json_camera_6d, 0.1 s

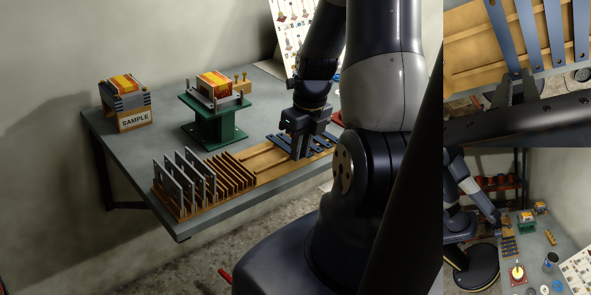R 178 13 917, -3 80 59, 82 -31 47, 18. Base. Camera 566, 1 -82 -58
{"arm": {"position": [0.178, 0.013, 0.917], "rotation": [-0.566, -0.503, 0.653, 0.824, -0.315, 0.472], "gripper": 0.018}, "base": [0.000, 0.000, 0.000]}

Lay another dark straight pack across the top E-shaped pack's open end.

{"arm": {"position": [0.167, -0.016, 0.892], "rotation": [-0.567, -0.505, 0.651, 0.823, -0.316, 0.472], "gripper": 0.000}, "base": [0.000, 0.000, 0.000]}
